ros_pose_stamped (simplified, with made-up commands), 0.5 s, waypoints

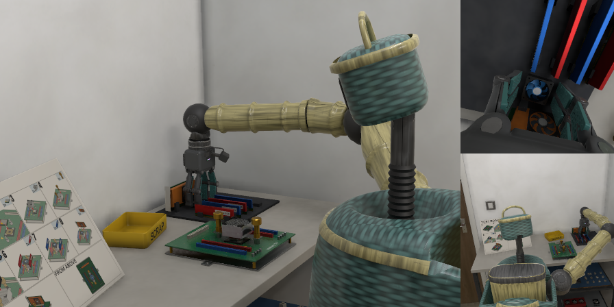R 858 -540 31, 0 0 -100, -3 100 0, 67. Base. Camera -400 1155 642, 55 -81 -22, -83 -56 -3
pose: {position: {x: 0.8584, y: -0.5402, z: 0.0307}, orientation: {x: -0.017, y: 1.000, z: 0.000, w: 0.002}}
gripper: {position: 0.0665}
base: {forward: 0.0000, left: 0.0000, turn_left: 0.000}

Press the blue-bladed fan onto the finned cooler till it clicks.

pose: {position: {x: 0.8591, y: -0.5402, z: 0.0308}, orientation: {x: -0.017, y: 1.000, z: 0.001, w: 0.002}}
gripper: {position: 0.0385}
